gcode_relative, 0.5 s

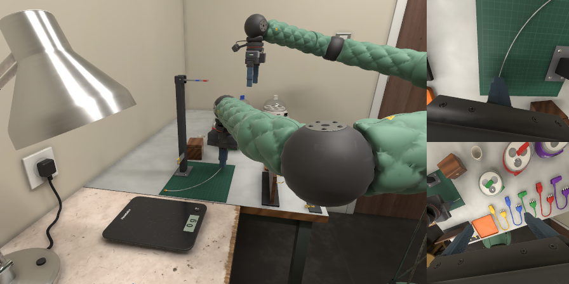R 807 -211 1057, 0 0 -100, 0 -100 0, 110. L 850 46 789, 4 0 -100, 100 -2 4, 0. Camera 615 799 1171, 32 -88 -35, -94 -34 0

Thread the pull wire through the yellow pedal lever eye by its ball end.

T1 G91 G1 X-0.9 Y0.4 Z0.7
T2 G91 G1 X21.7 Y53.4 Z38.2 A2.7 B-9.1 C-16.5 S0.1
